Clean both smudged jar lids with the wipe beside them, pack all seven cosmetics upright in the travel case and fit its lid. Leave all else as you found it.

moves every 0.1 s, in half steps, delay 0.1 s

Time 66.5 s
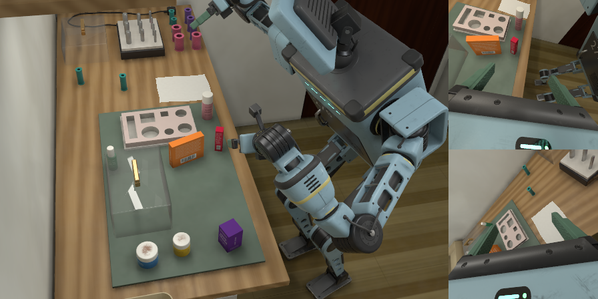C544 R485722623425565484515539591110e533739688 L528740505481565573597502523110e592753438

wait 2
R494498496496502502500
R483492492493504503500
R473488488490508507500
R463484486484510509500
R453478484479512512500
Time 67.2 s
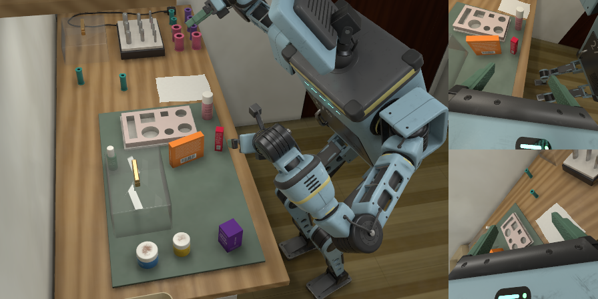C544 R479720621422560483517547587110e532737688 L528740505481565573597502523110e592753438

R445474481476514515500e488492492
R437470478473516519500e485490491
R430466477472516521500e484486490
R426464479471516524500
R425462479470514527500
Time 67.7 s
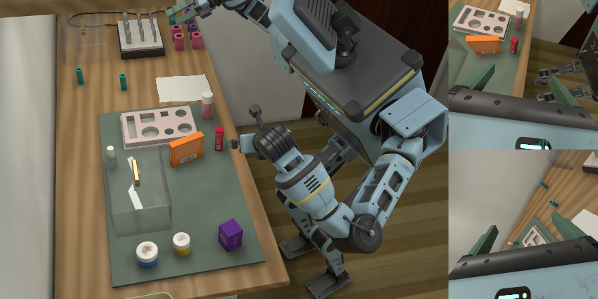C544 R462712616410541483518569570110e529733686 L528740505481565573597502523110e592753438

R425462479471512529500
R427464480475508531500
R431466479477504532500
R435470479481502531500
R443474480485498531500e493480494
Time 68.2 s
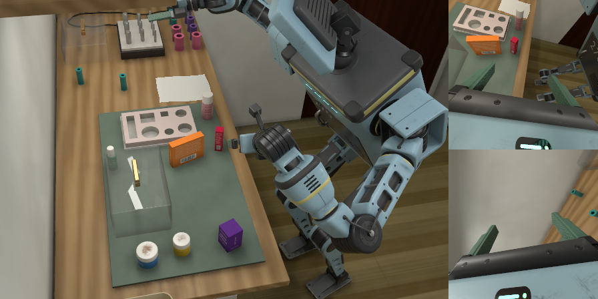C544 R441702610402509484499586552110e526726684 L528740505481565573597502523110e592753438

R450482481489492529500e499478498 Le503500501
R456490481492488526500e502478499
R459494482495486527500e504474500
R460506481501484522500e504472500
R472516482505484515500e501482497
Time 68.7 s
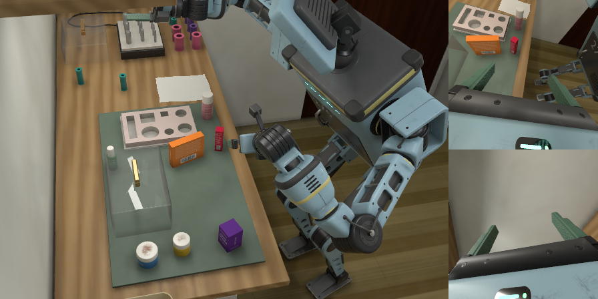C544 R432700606404488474477585547110e526720683 L528740505481565573597502523110e592753438

R478524486507486510500e502486499
R484526490508486507500e504484500
R488526492509486505500e504486500
R489524496507490501500e505488502
R492522497506492499500e502492499
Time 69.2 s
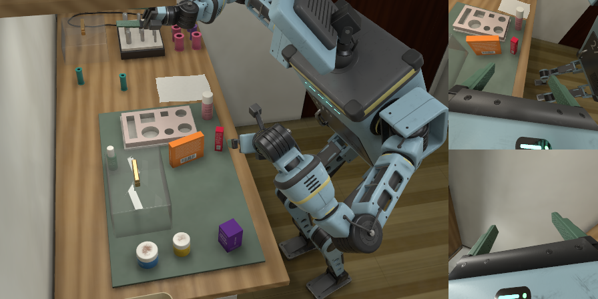C544 R427707603409485461466580549110e527717683 L528740505481565573597502523110e592753438

R495516498506494499500e503496501
R497510499504496500500e503496501
hold
R500502500
hold
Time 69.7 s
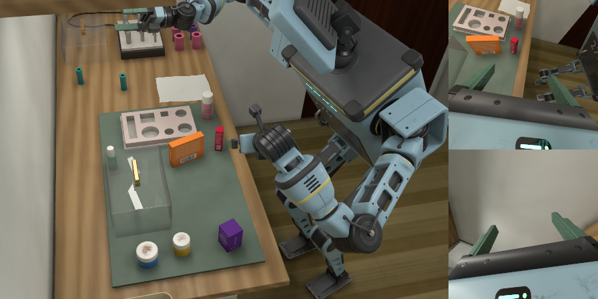C544 R427710603410486458464578551110e528716684 L528740505481565573597502523110e592753438

hold
R520500504e518484510
R540500510
R551496514
R549500515
R531502510
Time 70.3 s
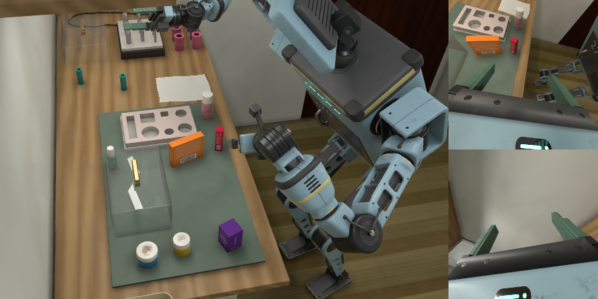C544 R436709605410486458464578551110e536709687 L528740505481565573597502523110e592753438

R512500503
hold
hold
hold
B500502500
B501505500
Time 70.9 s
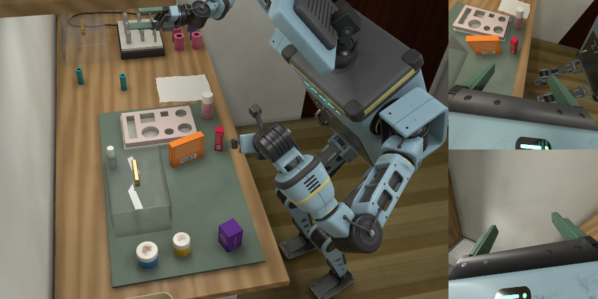C544 R438709605410487458464578551110e537708687 L528740505481565573597502523110e592753438

R500500500 B501510500
B502514500
B503518500
B503522500
B503526500
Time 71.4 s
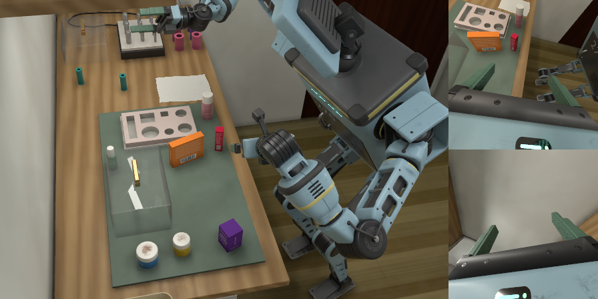C544 R440709599410487458464579551110e540708679 L531740499481565573597502523110e595753430

B504529499
B505532499
B505534500
B505535500
B505537500
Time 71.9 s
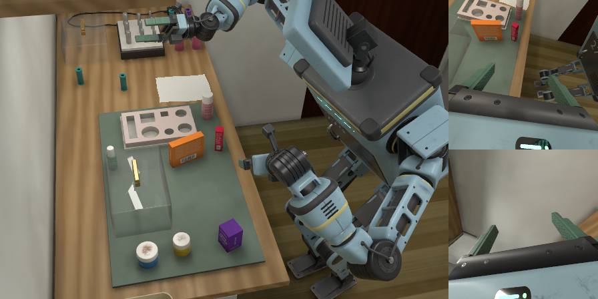C544 R446709584410487458465579551110e547708663 L537740483482565573597502523110e601753414

B505538499
B505539499
B505538500
B505537500
B505536500
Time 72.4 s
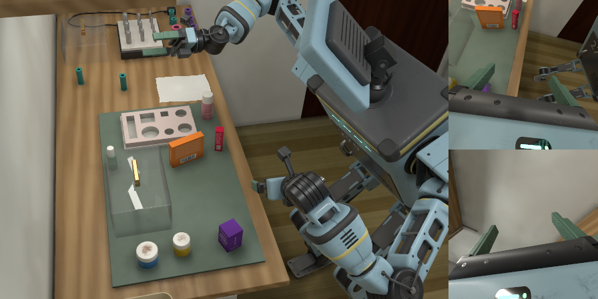C544 R454709565410487458465578551110e555708644 L545740464482565573597502522110e609753395

B505535499
B505533500
B504530500
B504527500
B503523499
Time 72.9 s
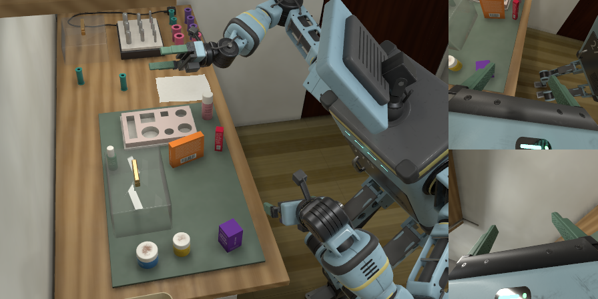C544 R461709548410487458465578551110e561708628 L551740447482565574597502522110e615753379

B503520500
B502516500
B502511500
B501507500
hold
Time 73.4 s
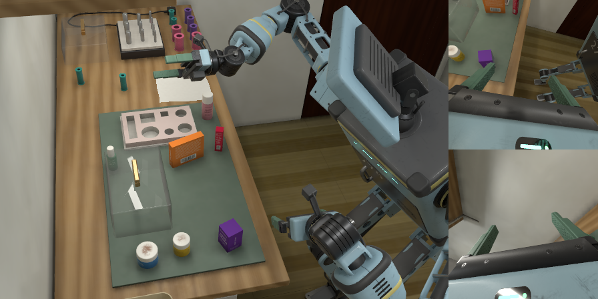C544 R464709540410487458465578551110e564708621 L554740439482565574597502522110e618753372

hold
hold
hold
hold
hold
hold
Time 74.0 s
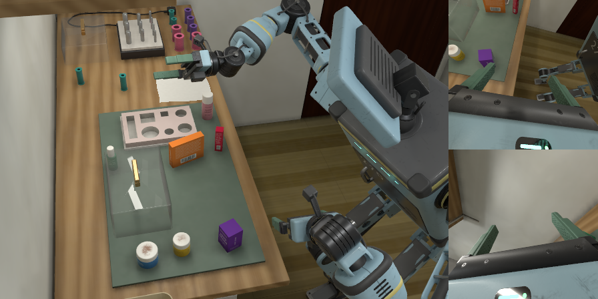C544 R464709540410487458465578551110e564708621 L554740439482565573597502522110e618753372

R500500500500498500500
R501498497501496502500
R501498497503492503500
R503498497503488503500
R504500498506486504500
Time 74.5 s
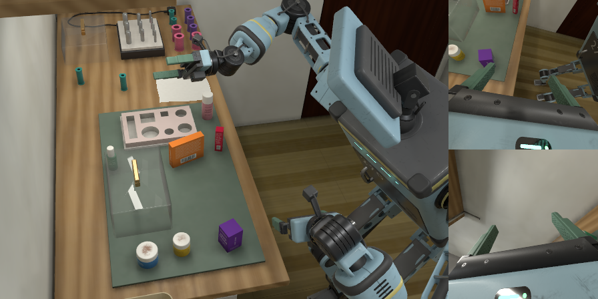C544 R465709539413486453461577550110e565709622 L554740439482565573597502522110e618753372

R504506498510484502500
R504514500513482499500e512504508
R505524506516480497500e515506509
R503536512519482494500e515508509
R500552520524484489500e513516509
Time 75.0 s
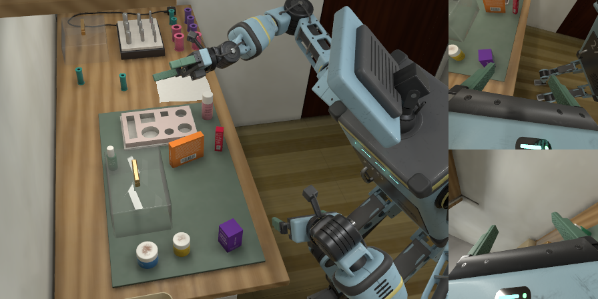C544 R466716541422497437454571554110e568711624 L554740439482565573597502522110e618753372

R498566529528488485500
R496578544532492479500
R493588556535498475500e513520509
R491598572536504473500e513522509
R488604589539512469500e510524508
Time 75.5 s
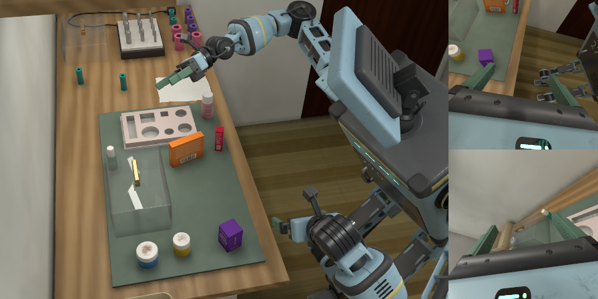C544 R465736553427529438465562570110e572717626 L554740439482565573597502522110e618753372

R491606605540518466500e510520507
R493602615537526466500e510522507
R498598626537532466500e507526506
R502588629536534468500e507526506
R507578631535538471500e503520503
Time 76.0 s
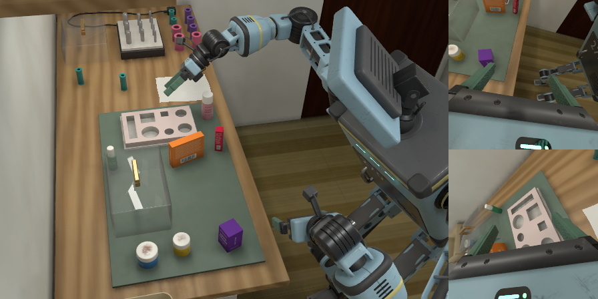C544 R464763585432567472501540592110e574723628 L554740439482565573597502522110e618753372

R512566628532540474500e503520503
R518554621529540478500e503522503
R519540608527536483500e498518501
R520532596524534485500e498518501
R519522579521530488500e500512500
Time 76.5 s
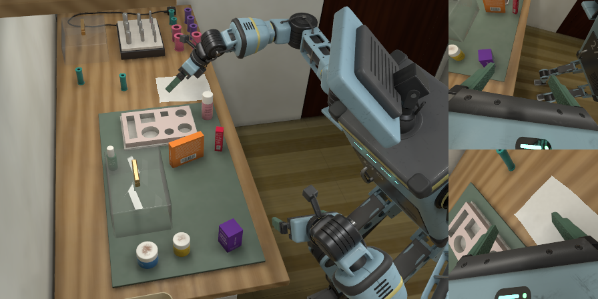C544 R469776616444582513539512591110e575728629 L554739439482565573597502522110e618753372

R517516562518524492500e503510501
R515512548513518494500e503508501
R509504529507512497500e500502500
R504502514e500502500
R501500502502502499500
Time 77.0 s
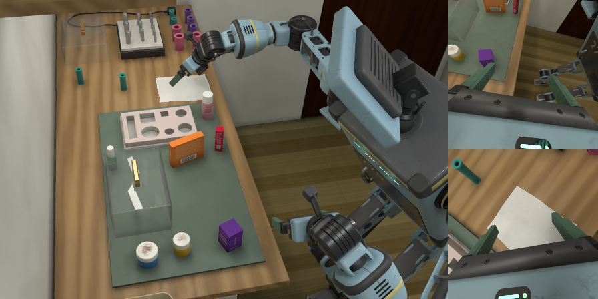C544 R473778627451582529552501585110e575730629 L554740439482565573597502522110e618753372

R500500500
hold
hold
R500520500500500500460
R501542502
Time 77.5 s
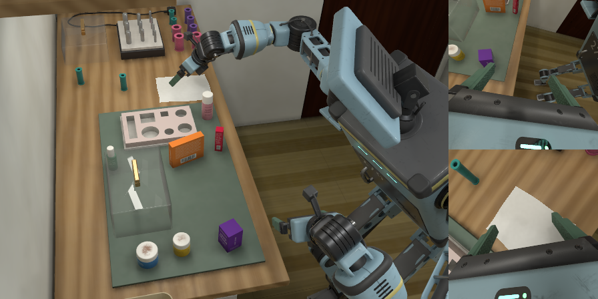C544 R473781627451582530553500585094e575730629 L554740439482565573597502522110e618753372

R501550502502500499500
R501548502
R501534502
R500518500
R502508499
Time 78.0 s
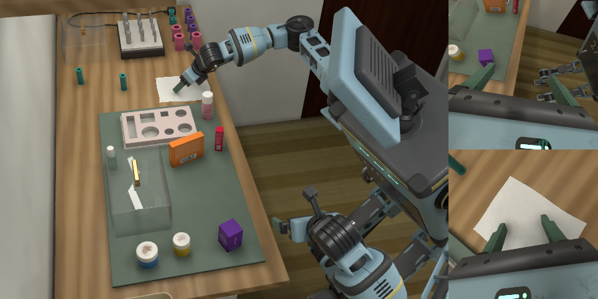C544 R473789627451582531553499585070e574730628 L554740439482565573597502522110e618753372

R500508500
R500508500497500499460
R500508500497500499490
R499508498497500499490
R499508498499500498490
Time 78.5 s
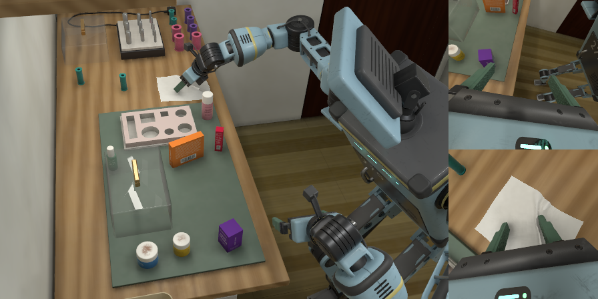C544 R473789628451582531553499585056e574730628 L555740439482565574597502522110e618753372

R499508498497500499490
R499508498497500499490
R500508500497500499490
R499508498497500499490
R499508498497500499490
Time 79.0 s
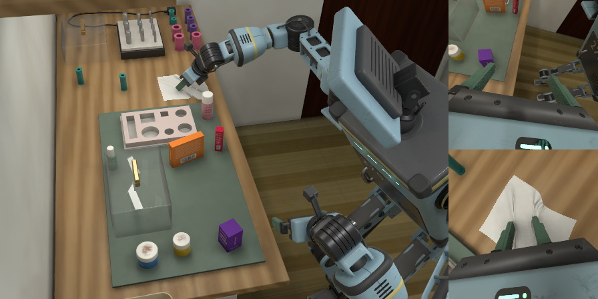C544 R473789628452582531553499585027e574730628 L555740439482565574597502522110e618753372

R499508498499500498490
R499508498500500500490
R499508498498500501490
R499508498497498499491
R500508500499498498494
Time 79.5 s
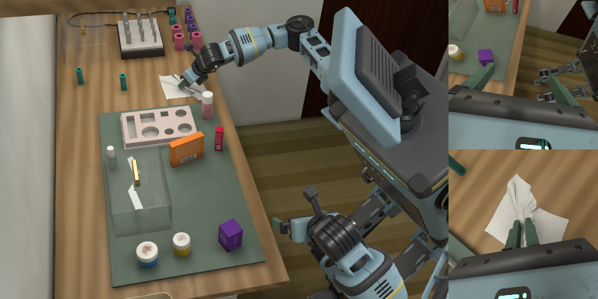C544 R473789627451582531553500585007e574730628 L555740439482565574597502522110e618753372

R500508500499500498500
hold
hold
hold
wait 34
R500484500 L501500482500494500500
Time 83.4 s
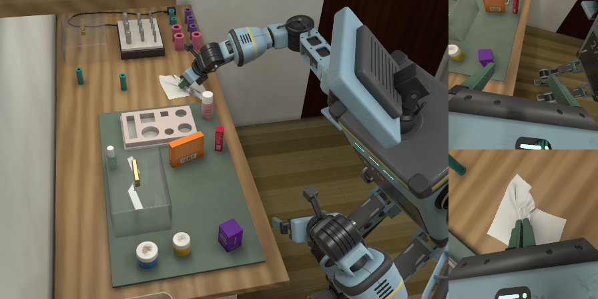C544 R473789627451582531553500585003e574730628 L554740439482565574597502522110e618753372

R499456498 L504500461500490500500
R499420494500498500500e508504503 L508500439500484500500
R502400486e503504501 L508502426500480500500
R504398470500494500500e497500499 L507500433500482500500
R504408452500490500500e489498496 L505500449500486500500
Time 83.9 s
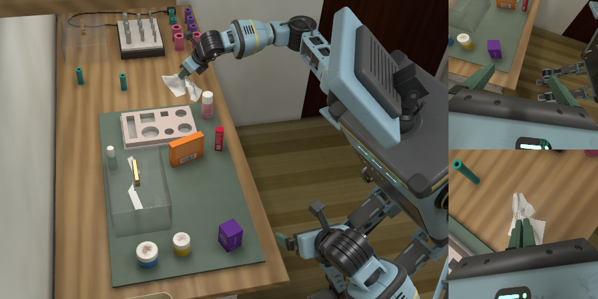C544 R473772625451582530552500586003e575730628 L556739425472565571594502535110e628753366

R505424429500488500500e481500493 L503502472
R508440411502486499500
R509460399502482499500
R508476393500480500500
R509486390497480499500
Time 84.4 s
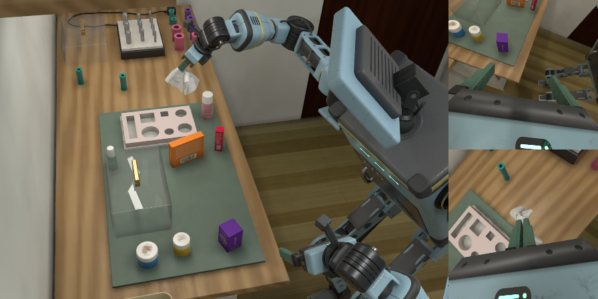C544 R475755603448582524539499592003e569729626 L556740420469565569592502539110e630753365

R510488388499480498500
R510488388500480500500
R510488388500480500500
R509490390500480500500
R509490390500480500500
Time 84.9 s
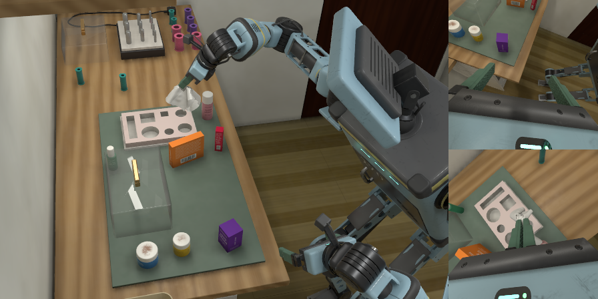C544 R477751573444582513522499598003e556728620 L556740420469565569592502539110e630753365

R510488388499480498500
R510488388499480498500e439494453
R510488388500480500500e444488449 Le502498499
R511488389500480500500
R511488389500480500500 L500500500
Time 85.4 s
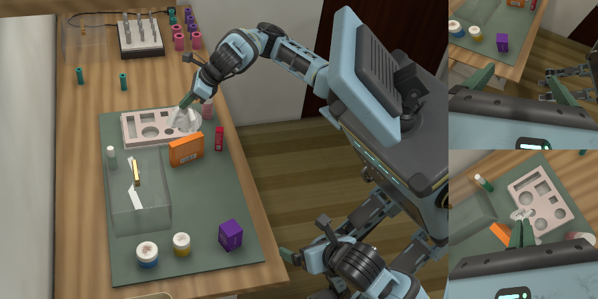C544 R479748543443582503504499600003e540726607 L556740420469565569592502539110e630753365

R511488389498480501500
R511488389498480501500
R511488389500480500500
R510488388500480500500e455484421
R511488389500480500500e462482421
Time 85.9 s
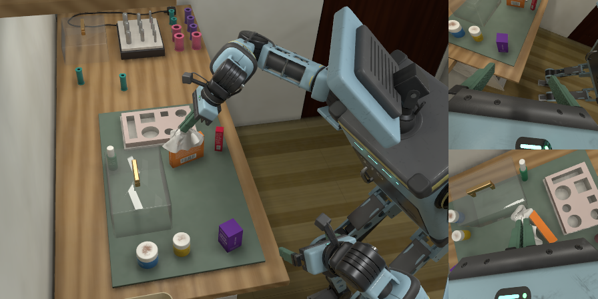C544 R481745510444582491484499599003e526724588 L556740420469565569592502539110e630753365

R512486391500480500500e467484418
R513488389500480500500e471488417
R511488389498480501500
R511488389498480501500
R510488401498482501500
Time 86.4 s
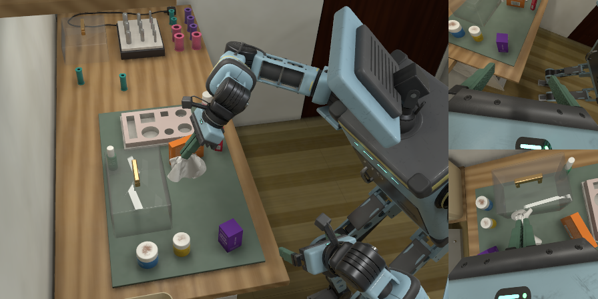C544 R484742484446582482468499595003e518720565 L556740420469565569592502539110e630753365

R509490410500484500500
R509490423500486500500
R507492438498488501500
R503496463
R500500487
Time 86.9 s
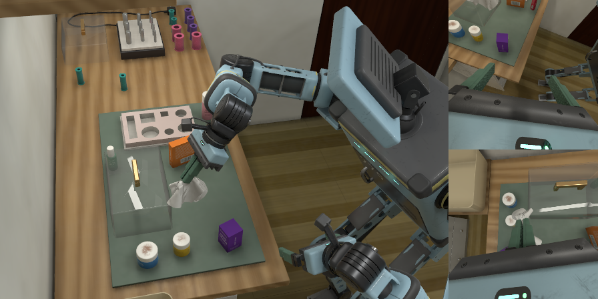C544 R486739463449582475456499590003e517719550 L556740420469565569592502539110e630753365

R500500500
hold
hold
hold
hold
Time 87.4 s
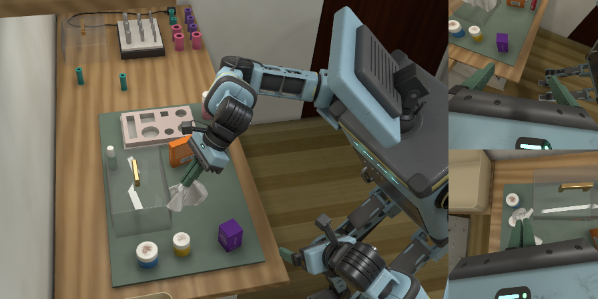C544 R486739462448582475456500590003e517719550 L556740420469565569592502539110e630753365

hold
hold
hold
hold
hold
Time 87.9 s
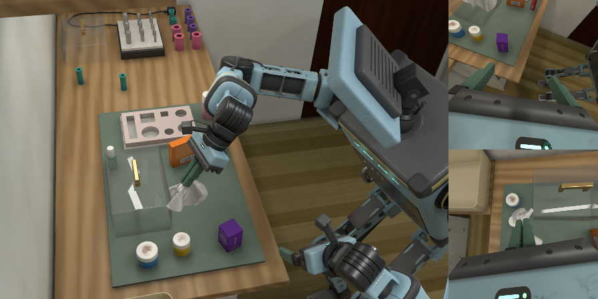C544 R486739462448582475456500590003e517719550 L556740420469565569592502539110e630753365

hold
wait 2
R499516489
R500536476
R498558461e499516474
R498570452500498500500e499522465
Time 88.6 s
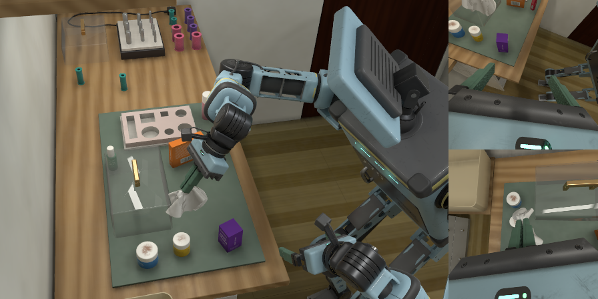C544 R485746458449582475456500590003e517721546 L556740420469565569592502539110e630753365

R500574452
R501576453
R498574461
R498572472
R500562485
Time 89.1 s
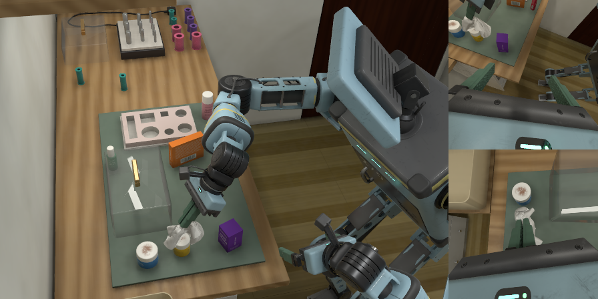C544 R485766447449582475455499589003e517730538 L556740420469565569592502539110e630753365

R501550493
R500534500
R500518500
R500506500
hold
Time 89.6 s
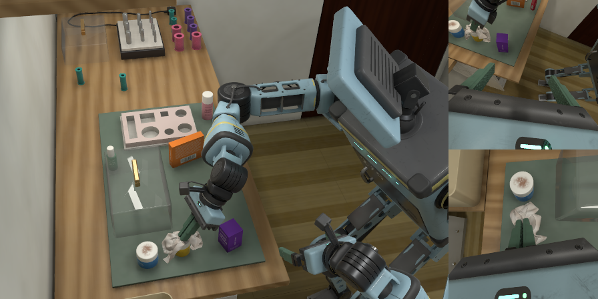C544 R485774446448582474455500589003e517734537 L556739420469565569592502539110e630753365

hold
R500504500502500499500
hold
hold
R492504506
